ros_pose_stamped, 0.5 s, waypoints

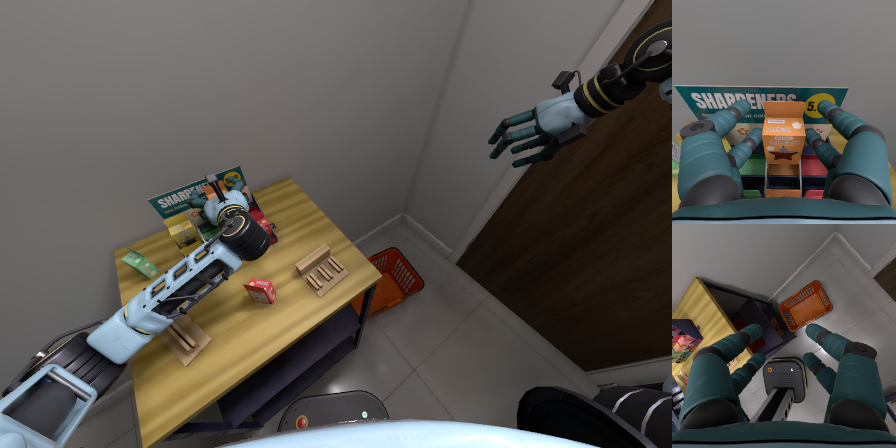R 531 -418 290, 39 25 -88, -14 -93 -33, 44, tips 19 -30 131, 19 30 132, -19 30 131, -19 -30 131. L 583 234 183, 84 49 -24, 50 -86 0, 68, tips 19 42 131, 19 -42 131, -19 -31 133, -19 31 133. Base. Camera 130 -9 575, 64 -7 -77, -10 -99 0
right_pose: {position: {x: 0.5312, y: -0.4182, z: 0.2898}, orientation: {x: -0.965, y: 0.103, z: -0.188, w: 0.150}}
right_gripper: {position: 0.0444}
right_thumb: {thumb_x: 0.0187, thumb_y: -0.0302, thumb_z: 0.1311}
right_index: {index_x: 0.0186, index_y: 0.0304, index_z: 0.1315}
right_middle: {middle_x: -0.0186, middle_y: 0.0298, middle_z: 0.1312}
right_ring: {ring_x: -0.0186, ring_y: -0.0299, ring_z: 0.1311}
left_pose: {position: {x: 0.5834, y: 0.2339, z: 0.1827}, orientation: {x: -0.760, y: -0.207, z: -0.596, w: 0.160}}
left_gripper: {position: 0.0685}
left_thumb: {thumb_x: 0.0185, thumb_y: 0.0424, thumb_z: 0.1310}
left_index: {index_x: 0.0186, index_y: -0.0423, index_z: 0.1311}
left_middle: {middle_x: -0.0186, middle_y: -0.0309, middle_z: 0.1326}
left_ring: {ring_x: -0.0186, ring_y: 0.0306, ring_z: 0.1326}
base: {forward: 0.0000, left: 0.0000, turn_left: 0.000}

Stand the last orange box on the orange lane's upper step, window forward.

right_gripper: {position: 0.0450}
right_thumb: {thumb_x: 0.0187, thumb_y: -0.0310, thumb_z: 0.1311}
right_index: {index_x: 0.0186, index_y: 0.0311, index_z: 0.1316}
right_middle: {middle_x: -0.0186, middle_y: 0.0300, middle_z: 0.1312}
right_ring: {ring_x: -0.0186, ring_y: -0.0306, ring_z: 0.1311}
left_pose: {position: {x: 0.5813, y: 0.2333, z: 0.1394}, orientation: {x: -0.756, y: -0.208, z: -0.600, w: 0.158}}
left_gripper: {position: 0.0688}
left_thumb: {thumb_x: 0.0185, thumb_y: 0.0426, thumb_z: 0.1310}
left_index: {index_x: 0.0186, index_y: -0.0426, index_z: 0.1311}
left_middle: {middle_x: -0.0186, middle_y: -0.0249, middle_z: 0.1320}
left_ring: {ring_x: -0.0186, ring_y: 0.0245, ring_z: 0.1319}
